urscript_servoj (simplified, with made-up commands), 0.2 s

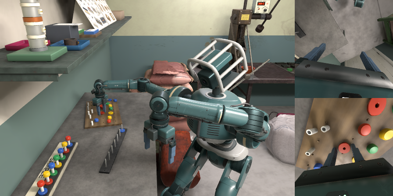R joints 81 99 -81 61 -90 92 37, 239 -741 27, -1 0 -100, -97 -24 1, 45. L joints 124 12 -102 68 -58 98 -125, 492 43 232, 0 0 -100, 0 100 0, 110. Torso joints 245. Base. Camera 1004 509 752, -64 -66 -40, -72 70 0
right: servoj([1.4176, 1.7333, -1.4072, 1.0576, -1.5634, 1.6035, 0.6540])
right: rq_move(152)
left: servoj([2.1575, 0.2097, -1.7839, 1.1876, -1.0109, 1.7146, -2.1851])
left: rq_move(0)
set_torso([0.245])
set_base([0.000, 0.000, 0.0000])

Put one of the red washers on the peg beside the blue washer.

right: servoj([1.4181, 1.7331, -1.4041, 1.0571, -1.5652, 1.6065, 0.6539])
right: rq_move(189)
set_base([0.000, 0.000, 0.0002])
